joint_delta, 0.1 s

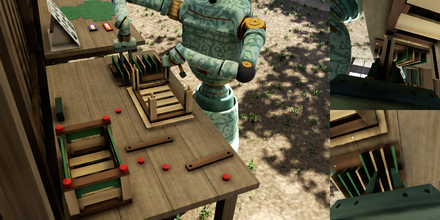R joints 134 53 -124 112 -103 90 145, 488 -276 102, 0 0 -100, 87 -50 0, 33. L joints 89 26 -78 104 135 -73 151, 411 -58 120, -36 -67 -64, 88 -48 1, 29. Torso joints 217. Base. Camera 1506 848 869, -62 -52 -59, -64 77 0

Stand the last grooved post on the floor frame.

R500500500500500500499500 L495496499493505493488490 B500500500
